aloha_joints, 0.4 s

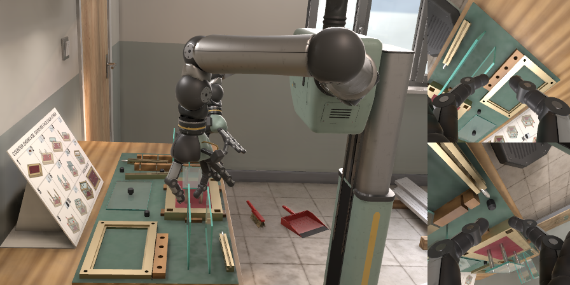R joints 55 77 -72 127 -63 6 -19, 353 -236 84, -6 47 -88, -90 37 25, 25, tips 0 -22 145, 23 100 131, 0 20 146, -23 99 133. L joints 128 65 -127 114 -82 13 -11, 457 385 219, 0 -1 -100, 82 57 0, 26, tips 0 23 145, 23 -102 129, 0 -21 146, -23 -99 132. Torso joints 792. Base. Camera 479 1323 656, -7 -95 -32, -100 6 5
[2.238, 1.137, -2.215, 1.983, -1.433, 0.232, -0.190, 0.20, 0.000, 0.023, 0.145, 0.023, -0.102, 0.129, 0.000, -0.021, 0.146, -0.023, -0.099, 0.132, 0.956, 1.349, -1.263, 2.221, -1.098, 0.097, -0.330, 0.20, 0.000, -0.022, 0.145, 0.023, 0.100, 0.131, 0.000, 0.020, 0.146, -0.023, 0.099, 0.133, 0.792, 0.000, 0.000, 0.000]

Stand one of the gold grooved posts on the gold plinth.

[2.238, 1.137, -2.215, 1.983, -1.433, 0.232, -0.190, 0.20, 0.000, 0.022, 0.145, 0.023, -0.102, 0.129, 0.000, -0.022, 0.146, -0.023, -0.103, 0.128, 0.964, 1.348, -1.265, 2.225, -1.122, 0.067, -0.411, 0.20, 0.000, -0.022, 0.145, 0.023, 0.103, 0.129, 0.000, 0.021, 0.146, -0.023, 0.102, 0.129, 0.792, 0.000, 0.000, 0.000]
